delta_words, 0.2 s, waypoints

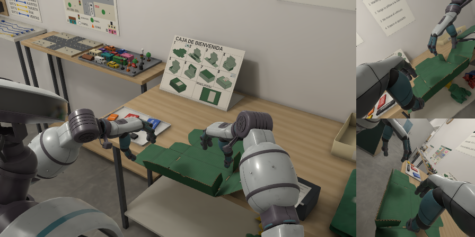R 125 764 1008, -1 98 22, -59 -18 78, 85, tips 21 5 153, 30 111 155, 6 111 154. L -137 757 1039, 30 93 22, -67 37 -65, 72, tips 21 -12 153, 30 -104 155, 6 -105 154. Base. Camera 898, -1 52 85, 100 1 0

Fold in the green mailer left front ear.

R left 11 down 14 away 23 tipnear 8 ccw 11 tipright 2 close 1t500500500i500500500m500500500 L left 28 down 10 near 10 ccw 11 tipright 2t500500500i500499500m500500500
